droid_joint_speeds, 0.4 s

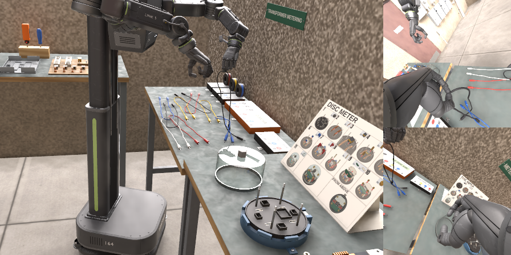R joints 31 109 -38 136 76 -42 36, 394 -345 356, 0 0 -100, 99 17 0, 12, tips 14 22 91, 14 56 91, 5 37 63, -8 34 56, -18 33 50. L joints 94 29 -103 95 120 -50 -49, 470 -3 299, 0 0 -100, 19 98 0, 0, tips 15 -31 91, 17 -43 93, 5 -38 53, -8 -35 48, -18 -34 43. Torso joints 864. Base. Camera 536 -1633 731, -11 91 -40, 98 16 8

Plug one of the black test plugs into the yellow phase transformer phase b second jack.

[-0.01, -0.02, -0.04, 0.00, -0.07, 0.02, 0.03, 0.85, 0.000, 0.000, 0.000, 0.000, 0.000, 0.000, 0.000, 0.000, 0.000, 0.000, 0.000, 0.000, 0.000, 0.000, 0.000, 0.29, -0.10, 0.26, -0.24, 0.23, -0.43, 0.09, 1.00, 0.000, 0.000, 0.000, 0.000, 0.000, 0.000, 0.000, 0.000, 0.000, -0.001, -0.003, -0.003, 0.000, 0.000, 0.000, 0.015, 0.000, 0.000, 0.000]
